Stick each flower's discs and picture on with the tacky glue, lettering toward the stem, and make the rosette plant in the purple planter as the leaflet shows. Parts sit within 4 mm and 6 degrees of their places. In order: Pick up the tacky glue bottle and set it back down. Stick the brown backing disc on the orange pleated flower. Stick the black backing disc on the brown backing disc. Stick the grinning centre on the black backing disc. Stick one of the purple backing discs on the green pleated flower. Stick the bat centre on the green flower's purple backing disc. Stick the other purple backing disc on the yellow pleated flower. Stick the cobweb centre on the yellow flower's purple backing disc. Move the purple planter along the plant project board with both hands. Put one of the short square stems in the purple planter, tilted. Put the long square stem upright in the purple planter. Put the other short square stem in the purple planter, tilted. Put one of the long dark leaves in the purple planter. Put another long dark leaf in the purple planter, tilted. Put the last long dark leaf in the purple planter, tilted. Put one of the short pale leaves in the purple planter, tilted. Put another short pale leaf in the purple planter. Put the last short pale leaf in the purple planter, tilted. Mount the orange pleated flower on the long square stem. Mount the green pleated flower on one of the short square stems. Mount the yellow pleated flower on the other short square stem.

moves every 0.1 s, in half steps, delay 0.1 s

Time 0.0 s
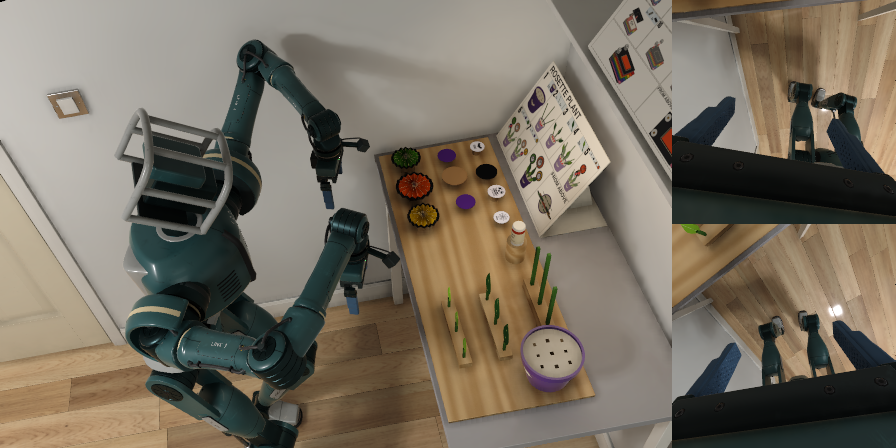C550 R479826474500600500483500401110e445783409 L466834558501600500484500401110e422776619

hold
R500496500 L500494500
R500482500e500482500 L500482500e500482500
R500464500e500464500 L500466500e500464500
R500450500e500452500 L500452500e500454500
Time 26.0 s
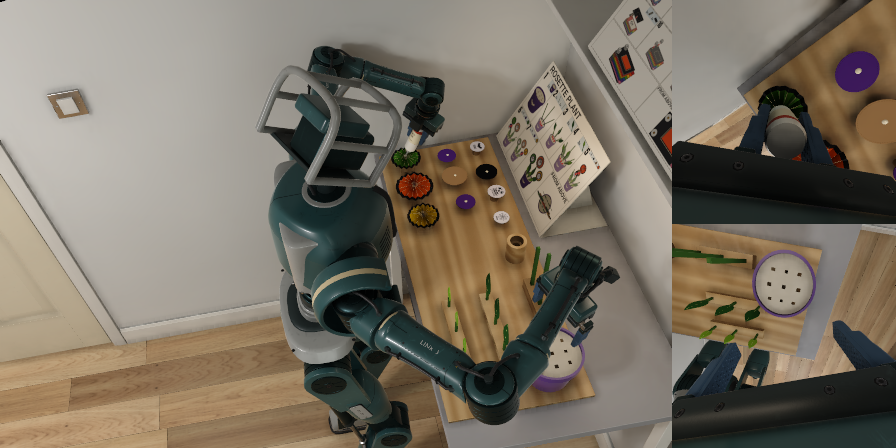C550 R581830450494599510551511415110e537782388 L521875642478595521574530440033e463794632

L505478457500498500500
L509486430
L513494408
L514500401498498501500
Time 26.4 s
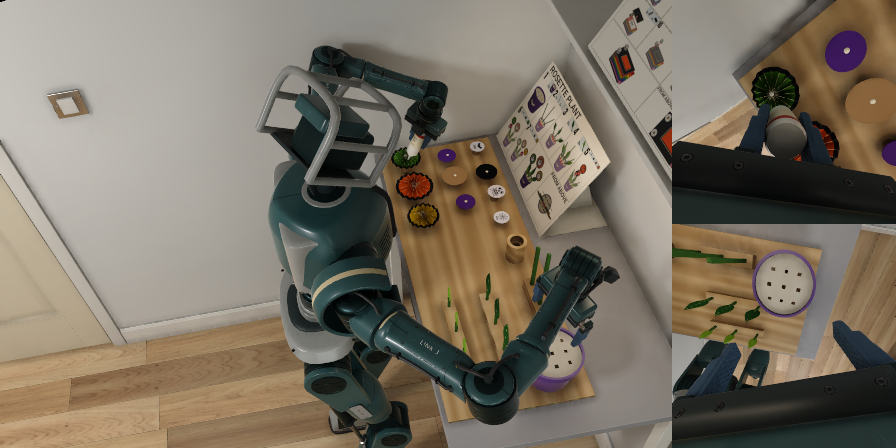C550 R581830450494599510551511415110e537782388 L522871632478595521574530440033e464794632

L514506405498500501500
L512512424
L506518452
L502518478
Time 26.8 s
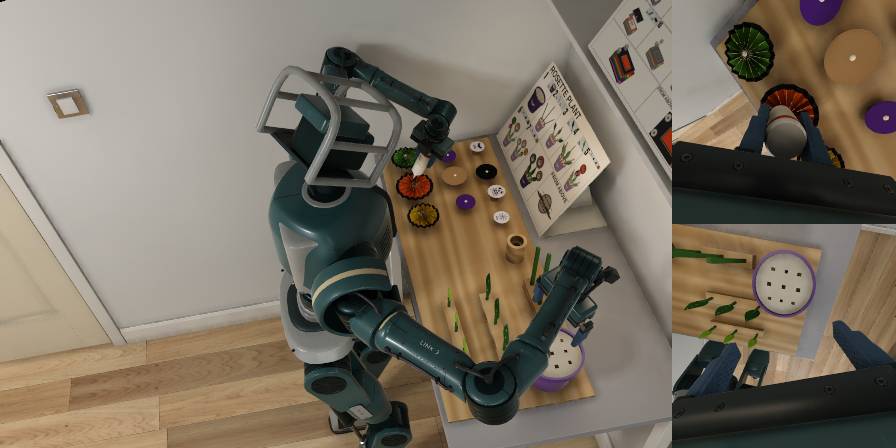C550 R581830450494599510551511415110e537782388 L525873614478595521574530440033e472796632

L501512493
L501504497
L502492495500502500500
L502484486
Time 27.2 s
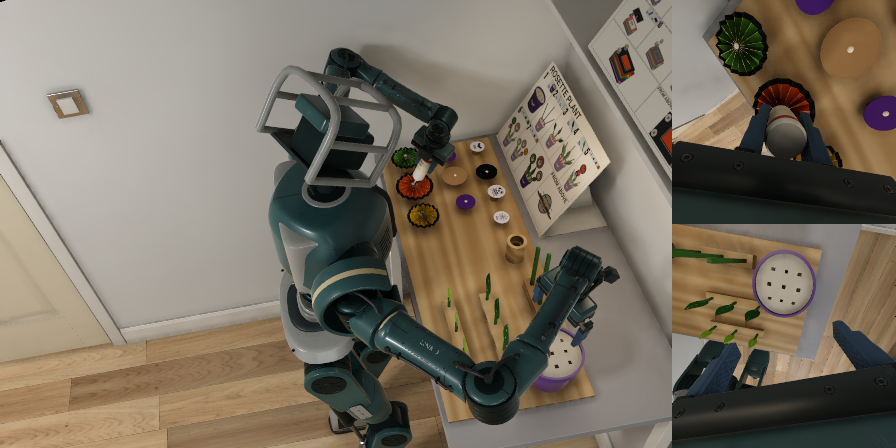C550 R581830450494599510551511415110e537782388 L525875612478595520574530440033e474796632

L505480461498500501500e520490499
L509484435
L513492412
L514502401499500498500
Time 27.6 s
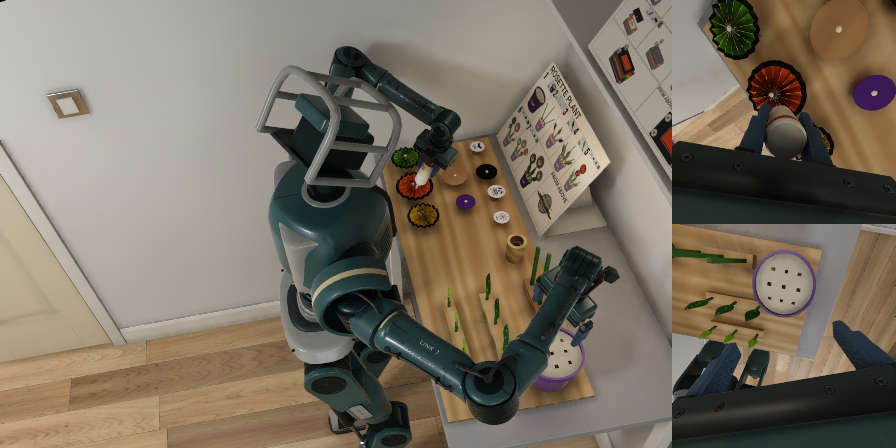C550 R581830450494599510551511415110e537782388 L526871603478595520574530440033e478795631

L513508408499500498500
L511510425500500500500
L507516453501500502500
L502518478
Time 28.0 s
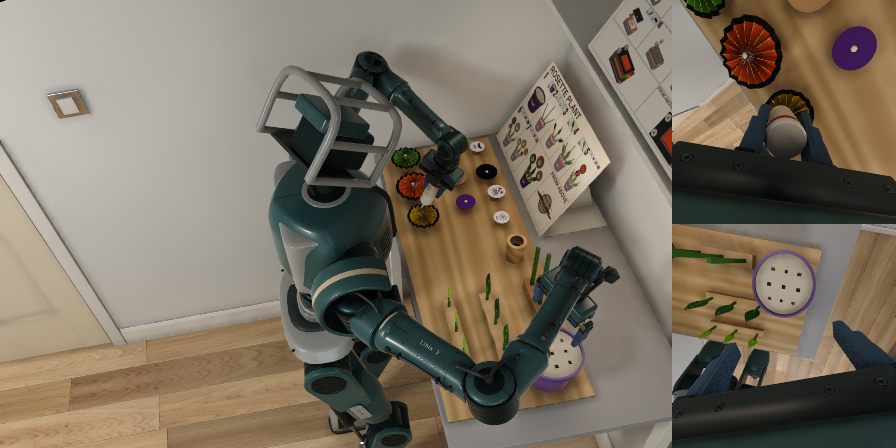C550 R581830450494599510551511415110e537782388 L529873585478595520574530440033e491798627

L500512496
L502502499
L506486495501500497500
L517470489503500492500
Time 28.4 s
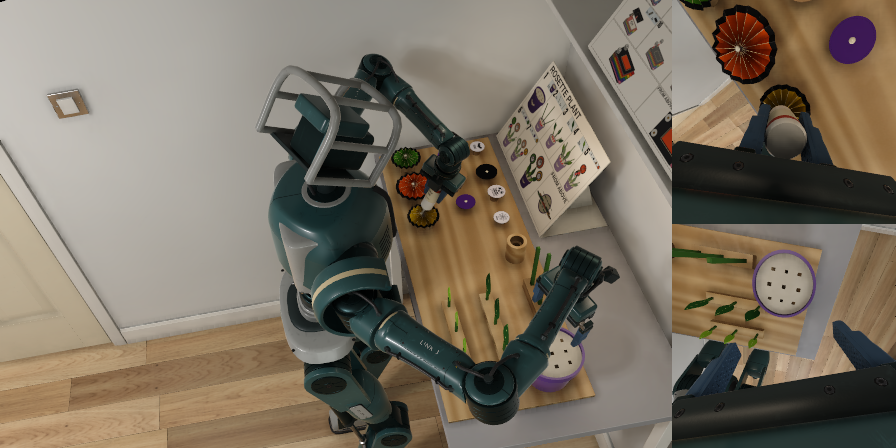C550 R581830450494599510551511415110e537782388 L529875584478595520574530440033e494799626

L541462470504500487500
L564462453507502483500e561488470
L581468440508502480500e576490460
L589474438509502475500e579488452
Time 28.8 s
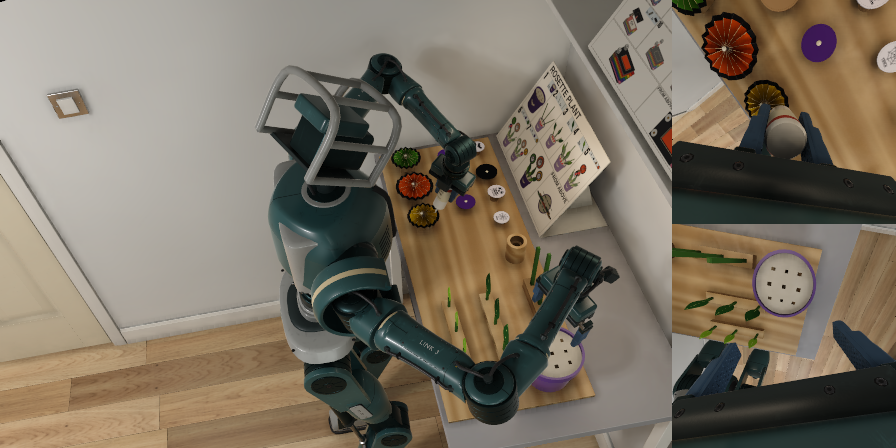C550 R581830450494599510551511415110e537782388 L539867577487596524576525440033e501798623

L594486438509500470500
L597494439511502469500
L597498436509502470500
L597498436510502472500
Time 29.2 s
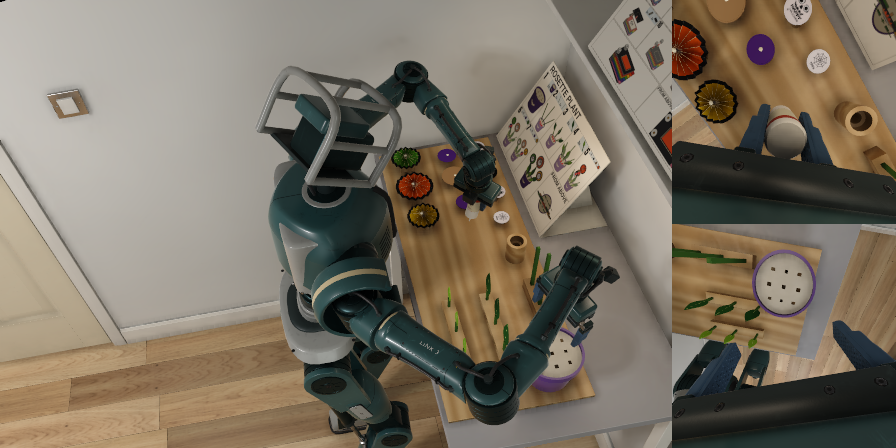C550 R581830450494599510551511415110e537782388 L559865564507595532580514441033e517797612

L594496438510502472500
L586496440509502475500
L569500451507502478500e540500439
L549504468505502484500
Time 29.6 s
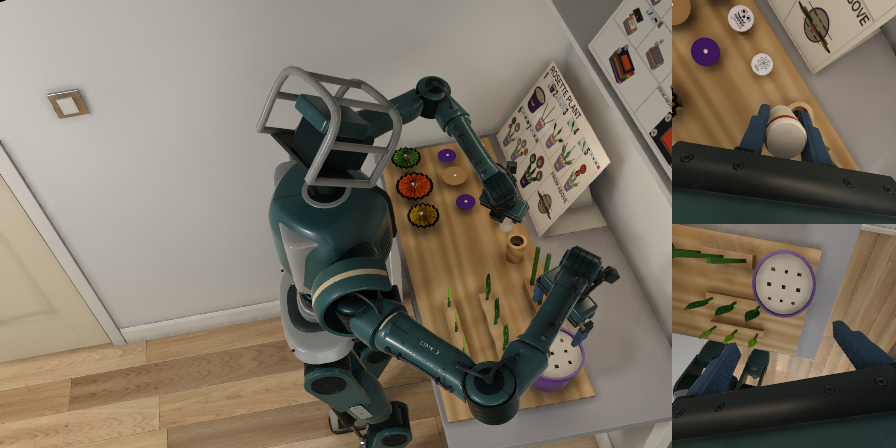C550 R581830450494599510551511415110e537782388 L577864551524589538581503441033e529798597

L527504486
L507504496501500497500
L500500500
hold
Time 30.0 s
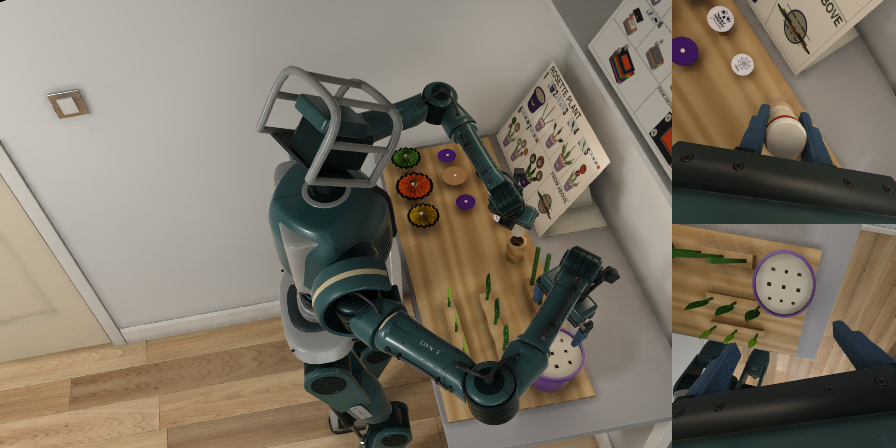C550 R581830450494599510551511415110e537782388 L582865548529587539580500441033e533798591

hold
hold
L501520502
L502538504
L502548504
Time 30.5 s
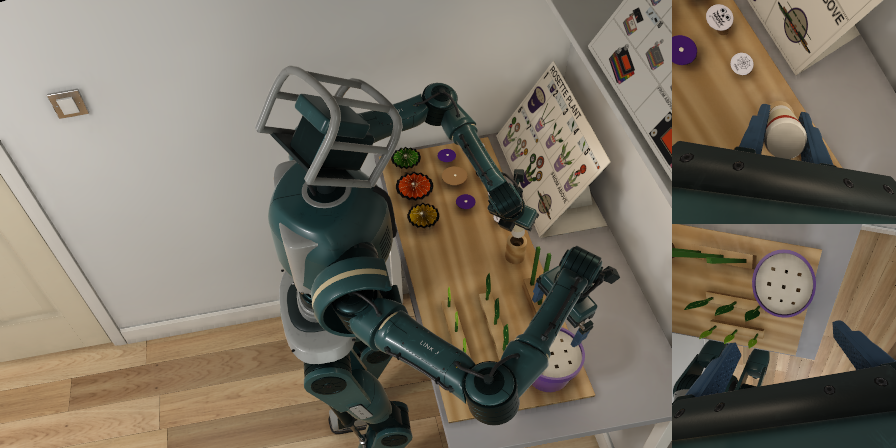C550 R581830450494599510551511415110e537782388 L582867548529587539580500441033e533799591

L503542501
L499532498
L498520496
L499516498495500503500
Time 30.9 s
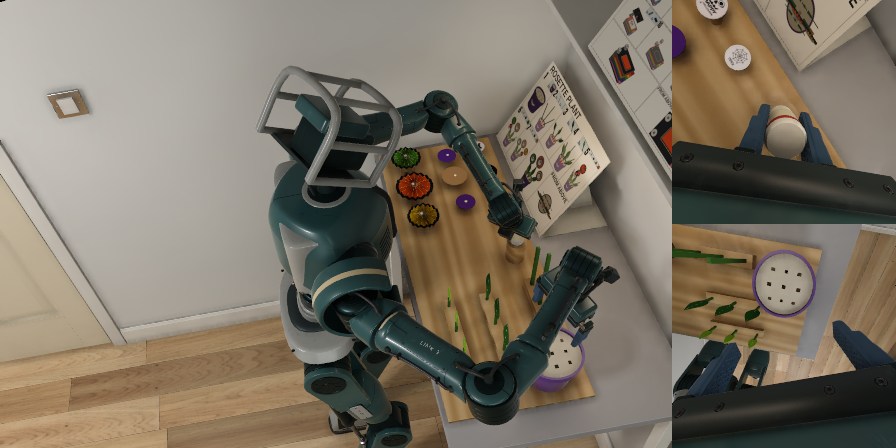C550 R581830450494599510551511415110e537782388 L582875548529587540580500440033e533804590

L501516502490500507500
L502516504485500510500
L504516503485500510500
L505514504485500510500e494502510
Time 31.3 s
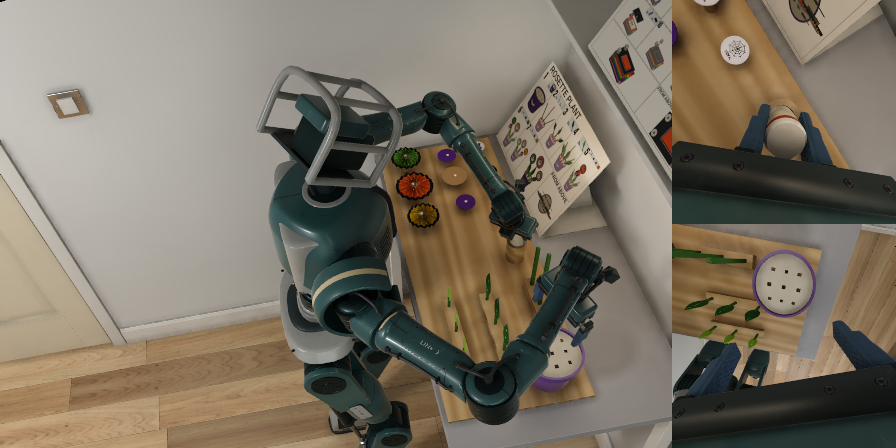C550 R581830450494599510551511415110e537782388 L583878549525591533580500441033e532806591

L505512504488500508500
L502506504
hold
L500500500500500500500
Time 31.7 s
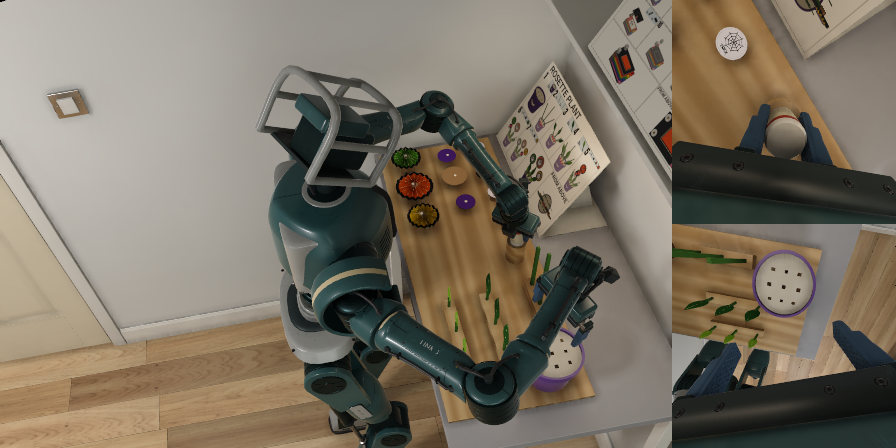C550 R581830450494599510551511415110e537782388 L583880550520594527580500441033e531806593

hold
L500500500500500500517
hold
hold
hold
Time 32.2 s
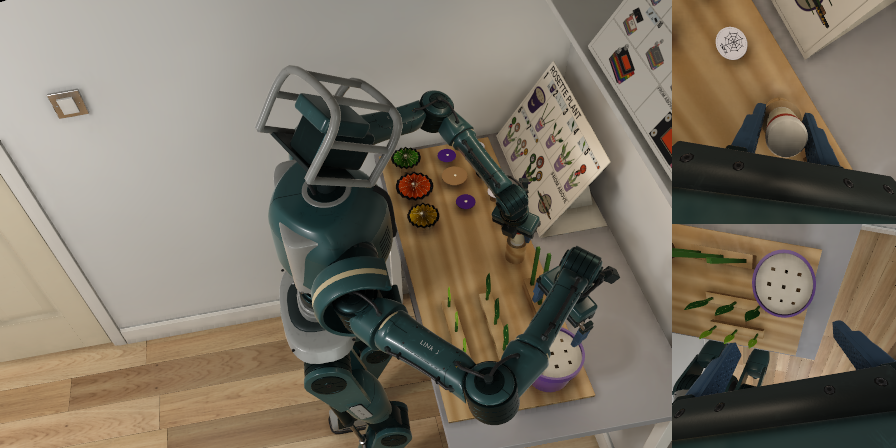C550 R581830450494599510551511415110e537782388 L583880549520594527580500441048e530806593

L500496500
L500474500
L500448500
L499422503499506503500
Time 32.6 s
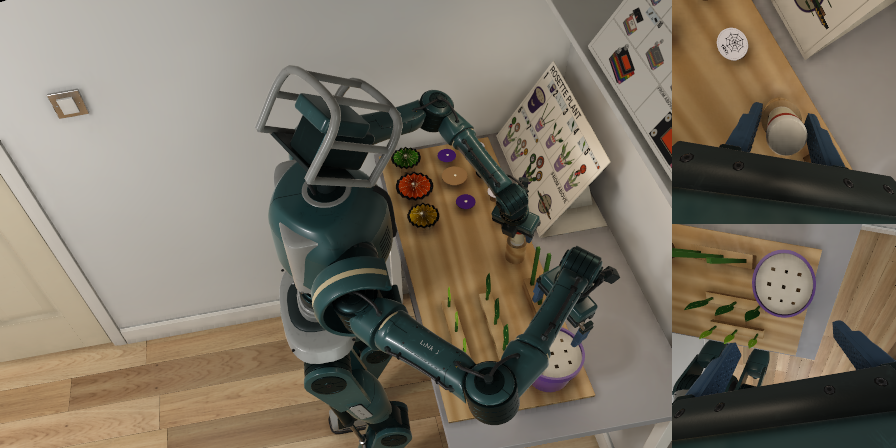C550 R581830450494599510551511415110e537782388 L583879550520594527580500441050e530806593

L497410508498514505500e491452525
L494422523497524506500e483452533
L490452537497530508539
L486482548497534511500
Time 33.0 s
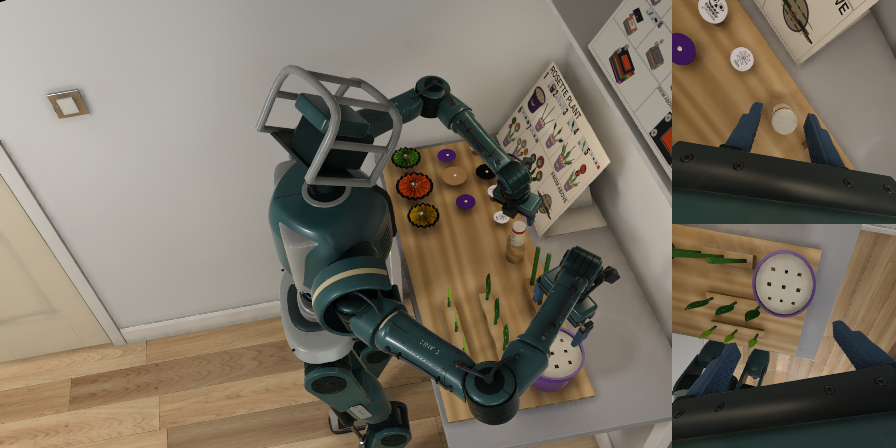C550 R581830450494599510551512415110e537782388 L583862551520595524575501433050e528797598

L485502553497536511500
R500500500 L479518560497536511500
L475528565498536510500
L472534571498536510500
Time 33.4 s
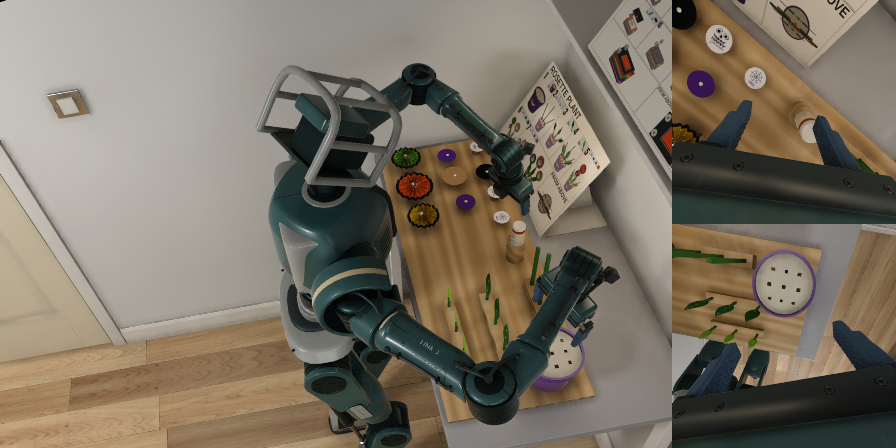C550 R581830450494599510551512415110e537782388 L579861562518597517555504417078e520795608

L468536577496536509500
L463538580496536509500e440504545
L460540584498536510500e440502540
L458538585498536510500e440502536
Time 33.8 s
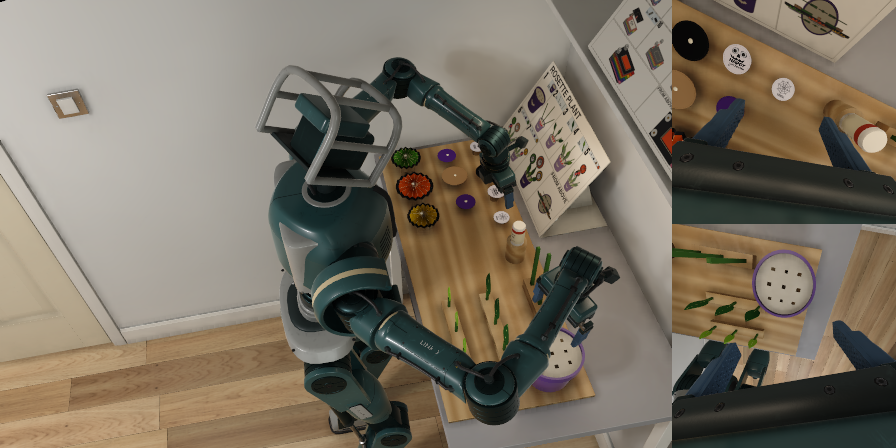C550 R581830450494599510551512415110e537782388 L572869578514598510532505405089e508797619

L454538589498536510500
L450536591497536508500
L449534589499536507500
L450532587500536509500
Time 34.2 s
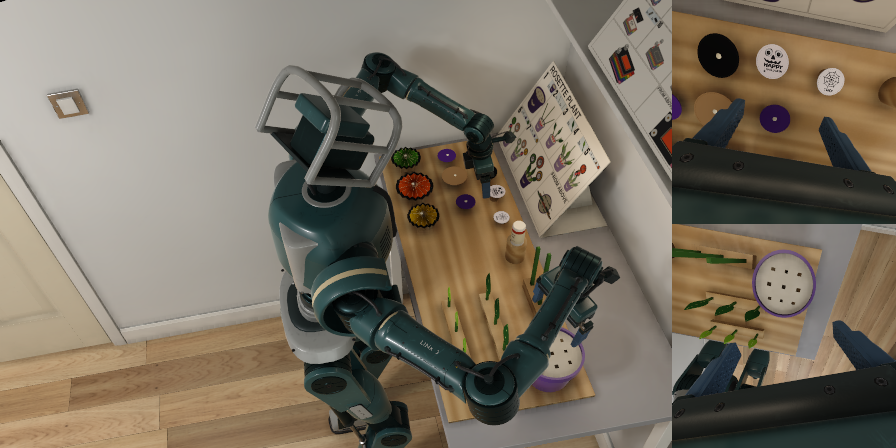C550 R581830450494599510551512415110e537782388 L563877596509599506506505400089e495798626

L452532586498538510500
L456532579497536508500
L459532573499536507500
L470530551499530507500
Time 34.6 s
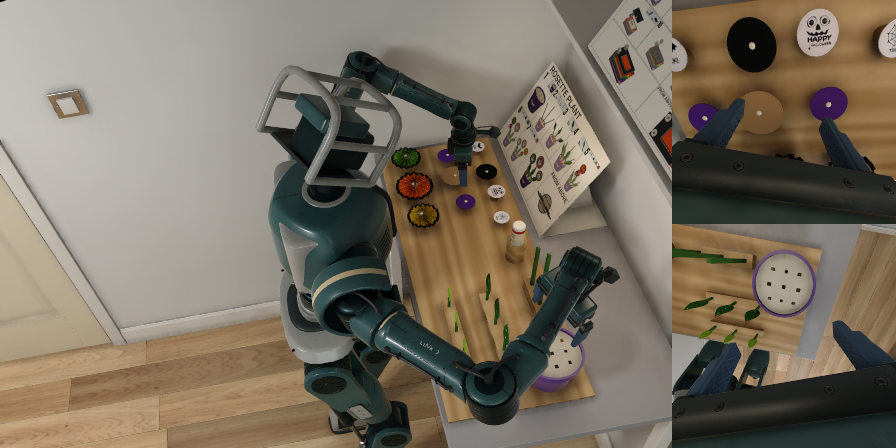C550 R581830450494599510551512415110e537782388 L553883614504600502480503402089e484799629

L482524530498522505500
L491514514
hold
hold
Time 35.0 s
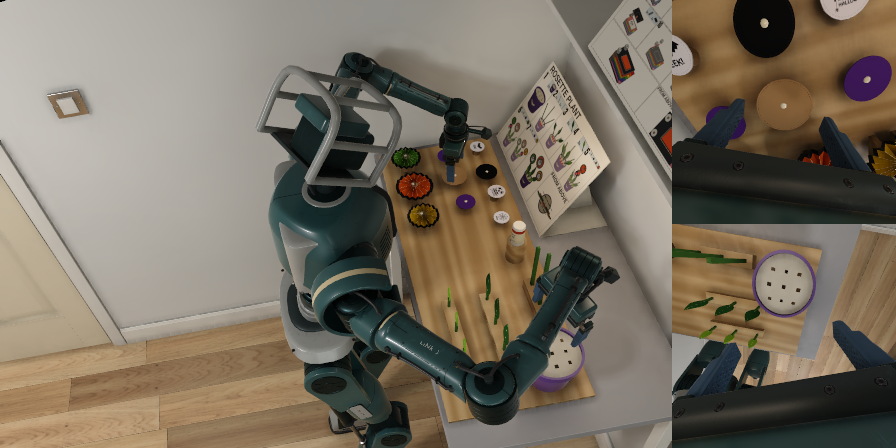C550 R581830450494599510551511415110e537782388 L548888622500600501464501407089e481800630

hold
L500514500
L499530498500502500500
L498538496501502502500e518506495
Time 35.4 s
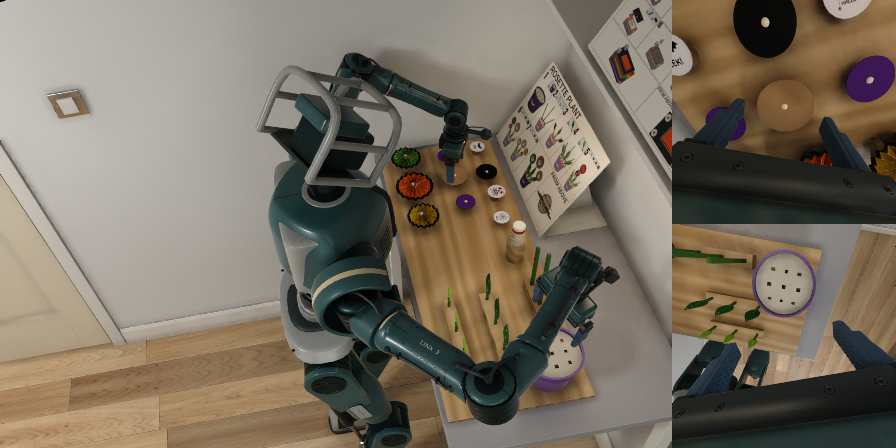C550 R581830450494599510551511415110e537782388 L548890622500600501464501407089e482800630

L499532498
L500518500
hold
hold
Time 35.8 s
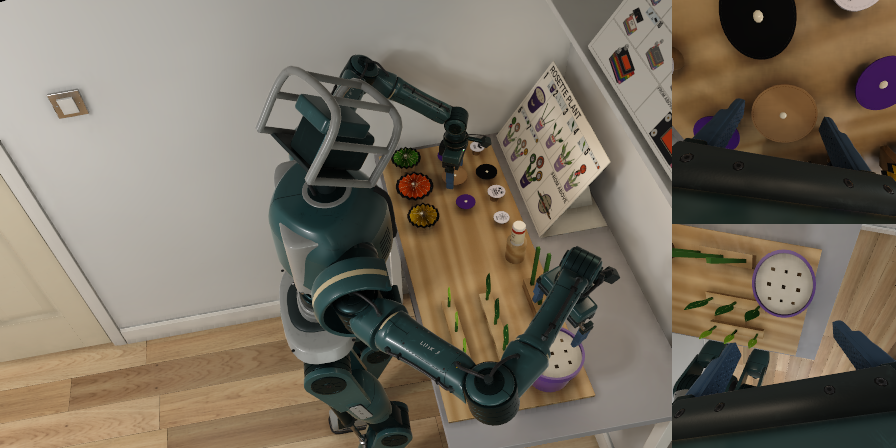C550 R581830450494599510551511415110e537782388 L548896621500600501463501407089e485801629

L500500500500500500483
hold
hold
hold
